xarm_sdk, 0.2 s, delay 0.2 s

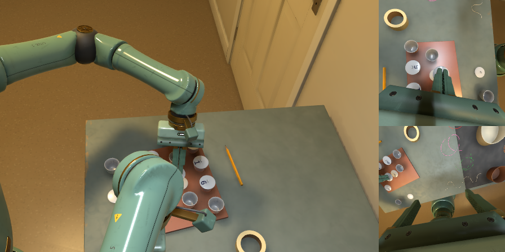R 466 -93 280, 0 0 -100, 0 -100 0, 110. L 544 175 92, -6 -49 -87, -99 10 1, 2. Camera 463 -355 951, 11 61 -79, 99 -8 8
right.set_servo_cartesian([466.0, -93.1, 280.3, 179.9, 0.1, 0.0])
right.set_gripper_position(850)
left.set_servo_cartesian([544.4, 174.5, 91.6, 179.1, -29.6, -95.3])
left.set_gripper_position(15)

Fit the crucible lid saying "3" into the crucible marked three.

right.set_servo_cartesian([465.8, -93.2, 280.5, 180.0, 0.1, 0.0])
left.set_servo_cartesian([615.8, 118.0, 89.3, 179.7, -29.5, -95.3])
left.set_gripper_position(0)
